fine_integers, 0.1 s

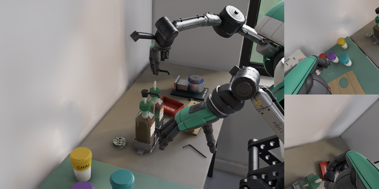R 562 27 284, 0 -1 -100, 41 -91 0, 19, tips 15 27 124, 24 62 126, 6 61 125, -10 42 56, -22 42 51. L 362 474 316, 0 0 -100, -100 0 0, 96, tips 15 12 123, 21 -106 124, 4 -106 125, -13 -107 122, -28 -104 102. Base. Camera 294 1093 818, 25 -83 -51, -96 -29 0
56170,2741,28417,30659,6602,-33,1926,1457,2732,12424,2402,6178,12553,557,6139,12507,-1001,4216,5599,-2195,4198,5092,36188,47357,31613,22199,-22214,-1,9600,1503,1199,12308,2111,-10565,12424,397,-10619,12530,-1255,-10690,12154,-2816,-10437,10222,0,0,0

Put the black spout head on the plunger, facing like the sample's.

56195,2773,28138,30656,6628,-11,448,1688,4177,12021,2299,5397,12348,545,5545,12266,-1013,4236,5587,-2143,4157,5117,36208,47360,31605,22201,-22213,0,9600,1503,1199,12308,2111,-10565,12424,397,-10619,12530,-1255,-10690,12154,-2816,-10437,10222,-1,2,2
